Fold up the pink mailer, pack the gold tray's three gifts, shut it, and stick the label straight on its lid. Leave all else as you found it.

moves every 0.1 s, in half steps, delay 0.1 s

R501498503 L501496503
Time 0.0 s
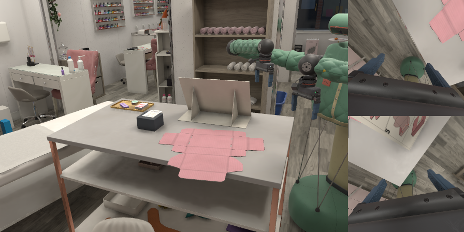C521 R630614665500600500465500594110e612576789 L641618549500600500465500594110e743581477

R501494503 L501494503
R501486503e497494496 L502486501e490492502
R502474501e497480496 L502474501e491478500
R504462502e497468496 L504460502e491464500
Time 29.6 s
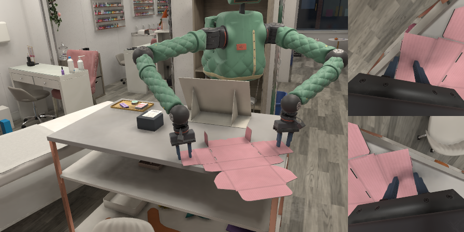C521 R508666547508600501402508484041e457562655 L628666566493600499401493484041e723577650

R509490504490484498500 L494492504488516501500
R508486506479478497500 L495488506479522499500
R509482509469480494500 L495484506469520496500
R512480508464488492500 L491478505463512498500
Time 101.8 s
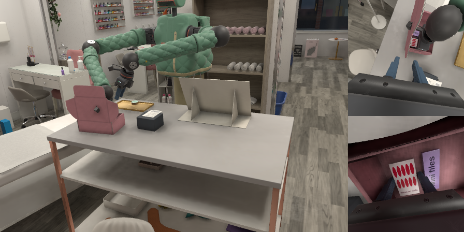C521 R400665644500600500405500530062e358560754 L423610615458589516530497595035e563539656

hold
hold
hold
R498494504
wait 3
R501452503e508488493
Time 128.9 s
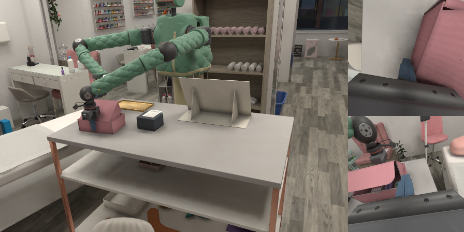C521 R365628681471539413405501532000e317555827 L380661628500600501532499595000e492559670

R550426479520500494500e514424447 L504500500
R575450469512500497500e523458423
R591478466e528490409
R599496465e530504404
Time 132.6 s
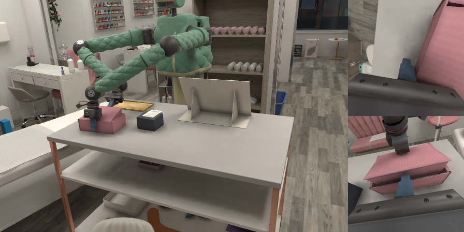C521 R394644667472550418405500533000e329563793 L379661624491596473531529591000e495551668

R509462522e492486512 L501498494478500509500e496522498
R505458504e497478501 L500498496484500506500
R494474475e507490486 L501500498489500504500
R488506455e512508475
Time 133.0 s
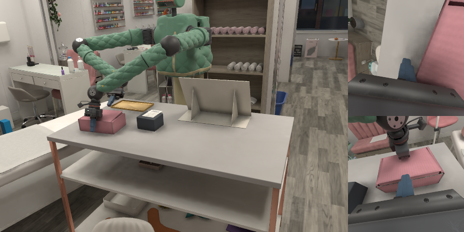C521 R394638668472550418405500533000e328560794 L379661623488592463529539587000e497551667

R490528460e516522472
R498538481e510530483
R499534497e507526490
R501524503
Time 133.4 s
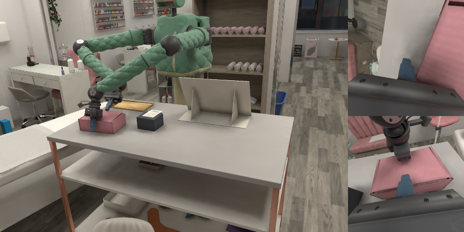C521 R393645662472550418405500533000e330564791 L379661623487592463529539587000e497550667

R504510502
hold
hold
hold
R515462514502498501500 L501458489502488501500
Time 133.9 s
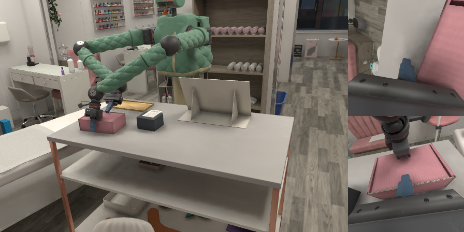C521 R393647663472550418405500533000e330565791 L379662623487592462529540587000e496550667

R532426526503496504500e499456497 L500422482506474501500
R561418525504494511500e514448471 L502412490510466502500
R587442517506492520500e532458442 L508436506511464501500e483510507
R599464510509488527500e546464422 L509448509513464502500e477500511
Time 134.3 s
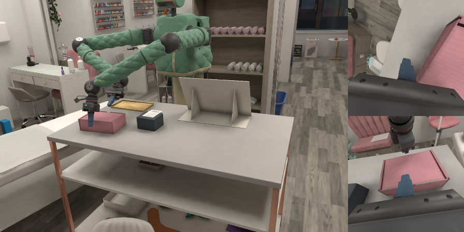C521 R401635667472550418405495529000e332555787 L379649621493593465513536593000e497545667

R590474505512486530500e550460422 L509454509513464502500
R571486505511486532500e549464430 L506452510511464501500
R555488506511484532500 L506448512512462499500
R546496506511484532500 L505452513511464501500
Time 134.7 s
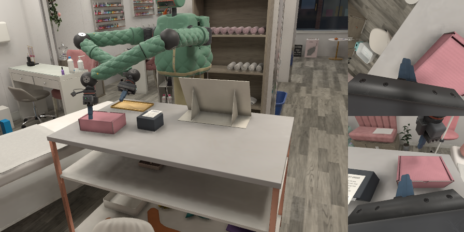C521 R418630667469550419406472519000e341546773 L380639623501596472488528595000e495540669

R542496505511484532500 L506458516511464501500
R542498505511486532500e546466449 L507470519513464502500
R545496504513486533530 L504478520513462502530
R545498504513486533500 L505486518511464501500
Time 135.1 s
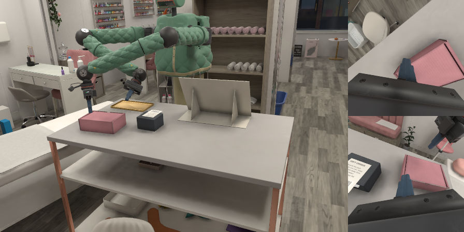C521 R426630668467549420414450505000e351538763 L380632626506598482462519591000e495539669

R542498505511484532500 L504488520511464501500
R539498505511484532500e555468455 L502490523513464502500e472524511
R540496504511484532500e559464455 L500490522513464502500
R542496505511486532500e558470457 L500486522511464501500
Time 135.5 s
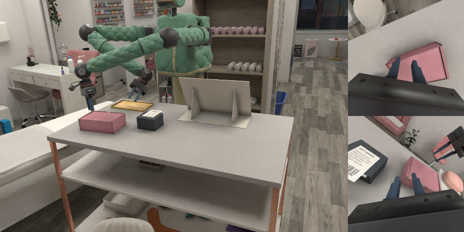C521 R434630669464548420428431491030e362530753 L381630630509599492440512579030e493539670

R542496505511486532500e560472458 L502486523511462501500
R542498505511486532500 L502488523511464501500
R545496504511484532500 L501488521513464502500
R555502506513484533500 L500490522513464502500
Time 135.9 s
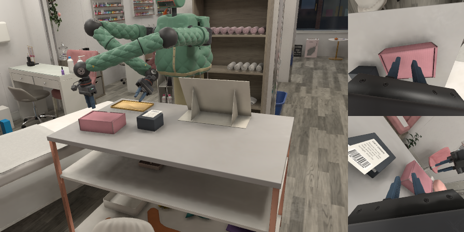C521 R443630669462547420447418477030e375523745 L381628634509600503421506561030e494540669

R567508508512486530500e584484454 L500490522513464502500
R587516508510486529500 L498488523511464501500
R598524509508488526500 L500486520511466501500
R604528510508490521500 L499488515507478499500
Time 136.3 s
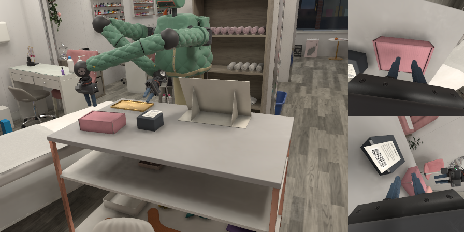C521 R458633670460545420469411466030e395521734 L380627638507599513408501539030e496541668

R597528511507492517500e564566459
R562516509504494511500e526560477 L498498504500500500500
R517504506501498503500e494534495
hold
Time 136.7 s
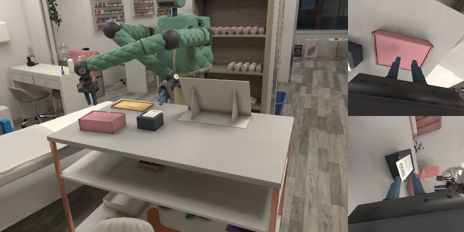C521 R474638671460544420480410461030e404530728 L381626639506598517406500533030e495542669

R498498504
hold
hold
R497512496488500506500e491544496
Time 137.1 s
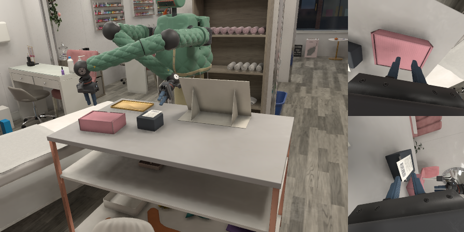C521 R474638671460544420480410461030e404530728 L380626639506598516406500533030e496542668

R492528494477500511500e491582491
R488538492473500514500e495604491
R488536488473500514500e496596494 Le480512510
R487526481480500510500e494570495
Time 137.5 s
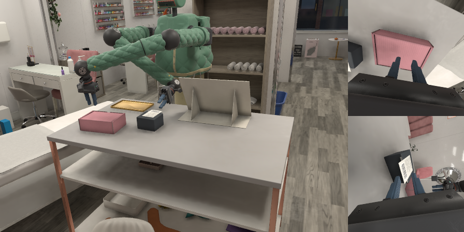C521 R473644669457529415487404474030e403547727 L380626639506598516406500533030e495542669

R485516475488500506500e483552503
R484508473495500502500e473540509 Le479524508
R487504476e471532510
R492500485e480522508
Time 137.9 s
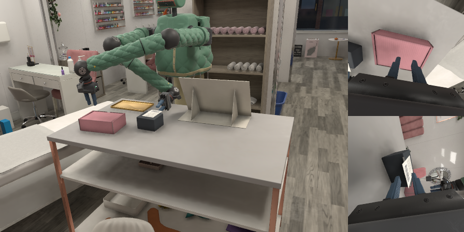C521 R470648663456521413491402481030e400555728 L380626639506599516406500533030e495541669

R497496496500500500470
R499490502
R502496505
hold
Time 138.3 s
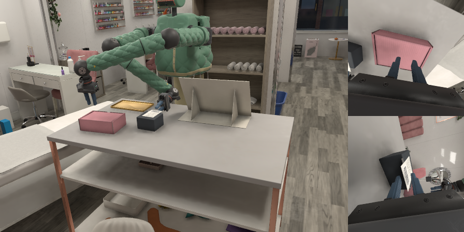C521 R469648662456521413491402481005e399555728 L380626639506598516406500533030e495541669

hold
R498502504
hold
hold
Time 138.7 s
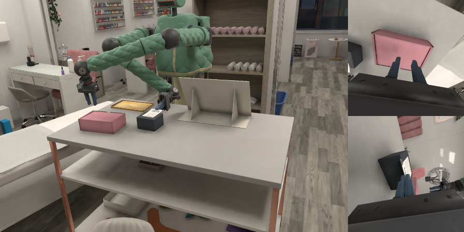C521 R469647662456520413491402482000e399555728 L380626639506598516406500533030e495541669

hold
R492460507
R481420511503498499500e461440517
R457406515e445426527
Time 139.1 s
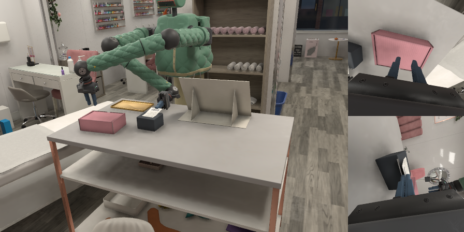C521 R468640663456520412491402482000e396549730 L380626639506598517406500533030e495541669

R434424513500498500500e432432536 L499494506
R411458506500496500500e421452545
R399482498500494500500e420466548
R395498497e407500556
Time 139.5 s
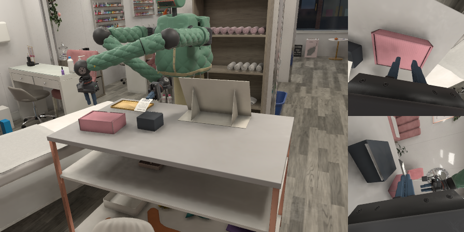C521 R451629664459521411492402481000e381537738 L380626639506599516406500533030e495541669

R393500496500496500500e380544576
R393502496500494500500e371564589
R391502497498494499500e376566598
R393498498498494499500e399544592
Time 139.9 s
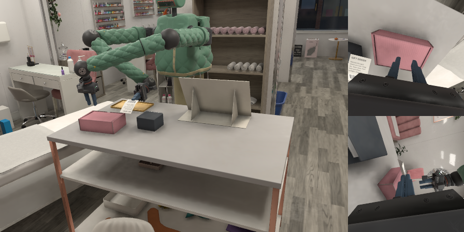C521 R429630663462521410492402481000e357545755 L380626639506598516406500533030e496541669

R393500498500494500500e405546597
R396498495500494500500
R396502495500494500500
R400498492499494502500e439528582
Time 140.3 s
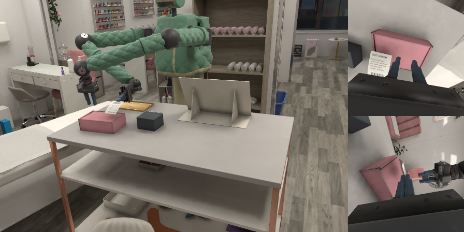C521 R406631662466521408492402480000e340549774 L380626640506599516406500533030e496541669

R403500494500494500500
R417502498500496500500
R437496497
R470498499500498500500
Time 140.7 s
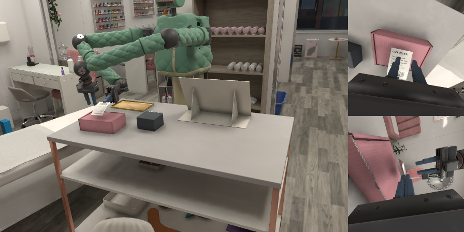C521 R389631661468521408493402480000e331552788 L380626640506598516406500533030e496541668

hold
hold
hold
hold
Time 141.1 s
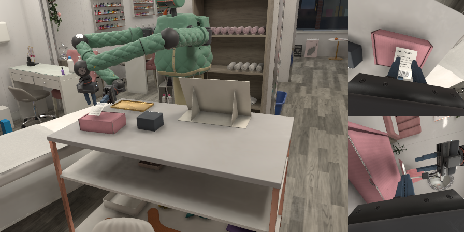C521 R387631661469521407493402480000e331552789 L380626639506598516406500533030e496541668

R503512504
R505526504e510524483 L504502502
R505534503e511528481 L505530504
R506534501499502502500e511532481 L506560507500498500500
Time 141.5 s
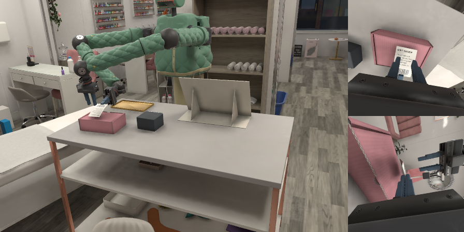C521 R387636661469521407493402480000e331555788 L380628640506599516406500533030e495542668

R507536503e510536485 L506576510
R505530503e509528486 L505568509
R504518502 L504552506
R504504502 L505538504
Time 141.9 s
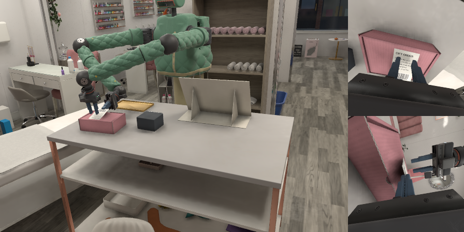C521 R388643661468521408493402481000e332559787 L380643641506598516405500532030e494550669

L505526503
L504520502
L502512501
R504496502
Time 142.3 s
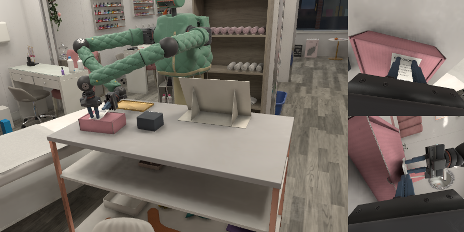C521 R388643661468520408493402481000e333560786 L381647641506598516405500532030e494553669

hold
hold
R502498501
hold
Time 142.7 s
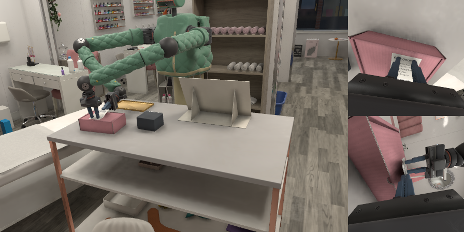C521 R388643661468521408493402481000e333560786 L381647641506598517405500532030e493553669

hold
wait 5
R502496501500500500512
R503496504
hold
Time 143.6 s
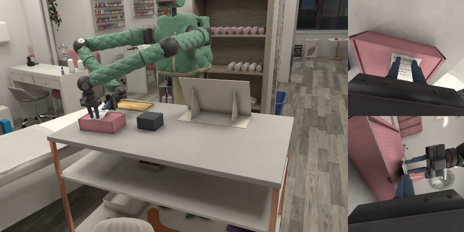C521 R388643661468521408493402481012e332560787 L380647641506598516405500532030e493553669

R503496504
hold
hold
hold
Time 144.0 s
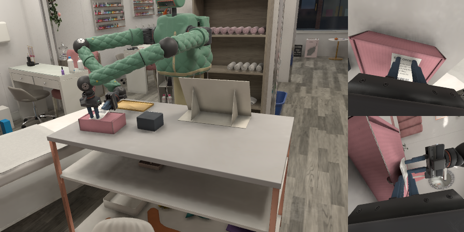C521 R388643662468521408493402481012e332560787 L380647641506598516405500532030e493553669

hold
R506496507
R510496529
R517496552500498500500e485528533
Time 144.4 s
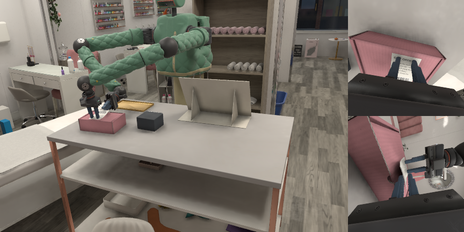C521 R388642664468521408493402481012e332560788 L380647641506598516405500532030e493553669

R521498568e478540547 L504504502
R520504565e484540539
R513524537e496534514
R506538510e508534493
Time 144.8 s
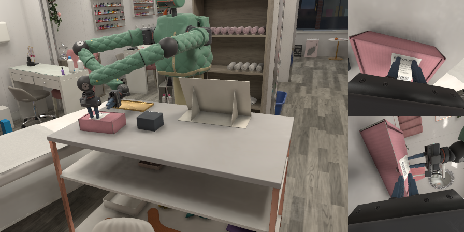C521 R392644676469521407493402480012e328566796 L380647641506599516405500532030e494553669

R502540487
R496526476
R494512471
R490500469 L506504505
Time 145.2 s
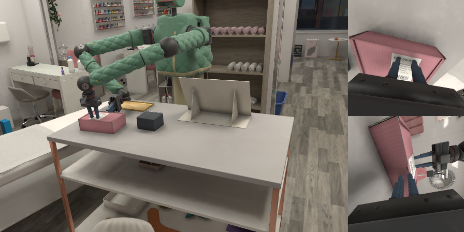C521 R391651672469521407493402480012e330571794 L380647641506598516405500532030e493553669

R494496480 L510504525
Re506498487 L517506548
L520506560
L522506561
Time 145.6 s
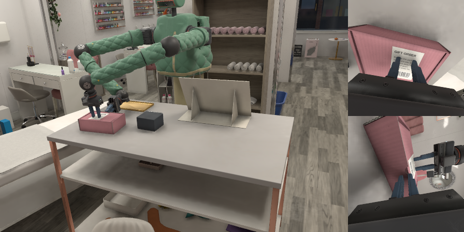C521 R390651670469520407493402481012e330570792 L382647648505599515405500532030e497551667

Re503502493 L522506561e506504496
L521504559e503504499
L521504559503500499500e503504499
L519504553
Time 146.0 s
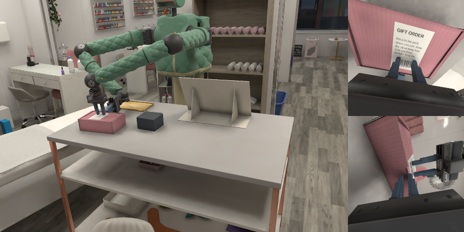C521 R390651670469520407493402481012e330570792 L386648659505599515405500532030e502547665

L514504535
L508502515
hold
hold
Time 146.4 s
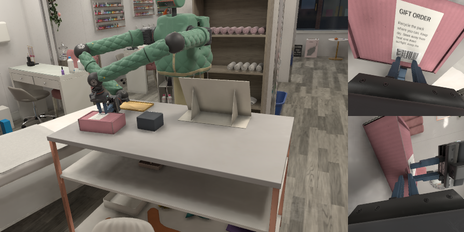C521 R390651669469520407493402481012e330570792 L388648663505599516405500532030e503546665

L508464497
R501494503502500501518 L516430490e505480498
R497476530507500499500 L530416470e520468494
R489454557513500495500 L546428455e531478490
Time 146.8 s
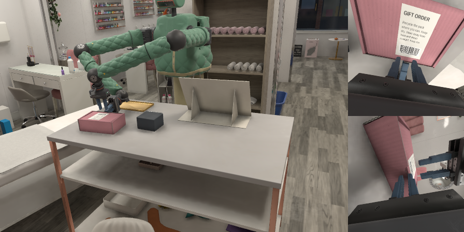C521 R389650671469522408493403479020e329568794 L390638661506599516405500532030e507540664

R463438560523500493500 L555432444e541484488
R443432546529500490500 L555438444e540488490
R432430536532500489500e469416580 L556440443e533490491
R434434533532500489500e472436582 L553446445e529490494
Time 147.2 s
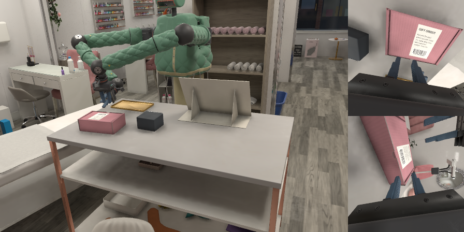C521 R379637681471541414487409461030e322550810 L401625649505599516405500532030e519534661

R458456522520500494500e486464549 L534464465e512500497
R487480509508500497500
hold
hold
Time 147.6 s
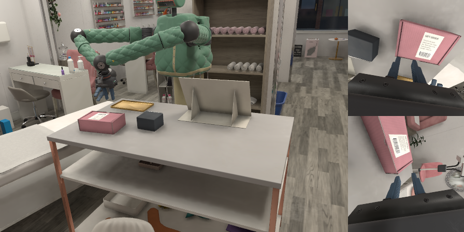C521 R373631684473550418484413453030e320545818 L405621644505598516405500532030e523532660

hold
R504496502
hold
hold
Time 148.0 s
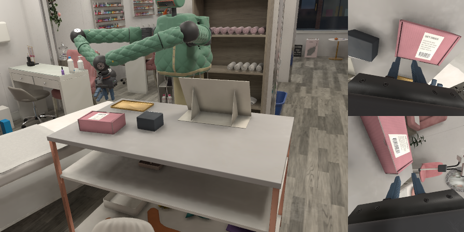C521 R373631684473550418484413453030e320545818 L405621645506598516405500532030e523532660

L504498500
R504498497 L505498498
L505498498
hold
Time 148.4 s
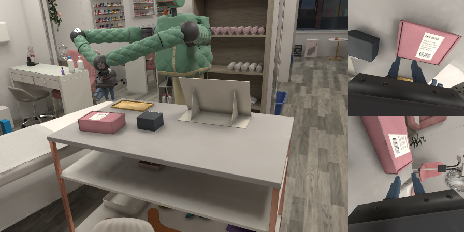C521 R373631684473550418484413453030e320545817 L405621644506598516405500532030e523532660

hold
hold
hold
hold
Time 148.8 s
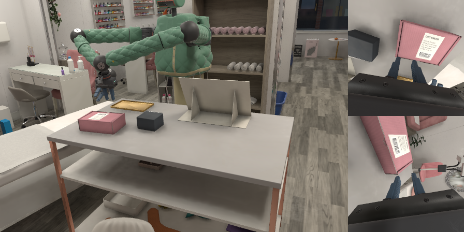C521 R373631684472550418484413453030e320545817 L405621644506598516405500532030e523532660

hold
hold
hold
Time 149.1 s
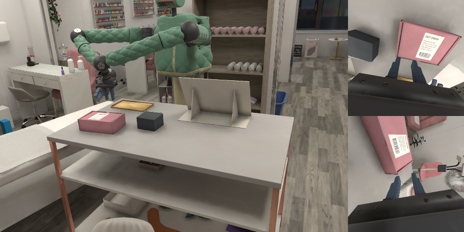C521 R373631684472550418484413453030e320545817 L405621644506598516405500532030e523532660

hold
hold
hold
hold
hold
hold
hold
R504496502
done
